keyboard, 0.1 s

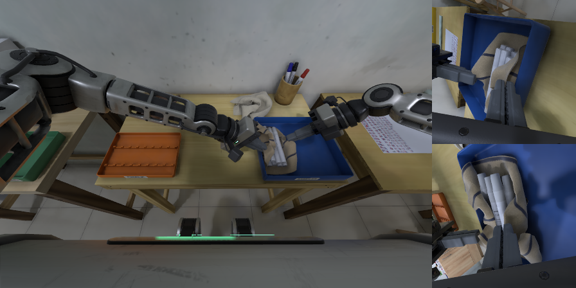R 245 376 276, -69 72 0, 72 69 0, 2. L 142 379 244, 82 58 0, -58 82 0, 2. Base. Head 0 56. Camera 441, 0 83 56, 100 0 0

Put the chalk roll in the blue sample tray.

R> z2 L> d1 r3 s2 j2 z3
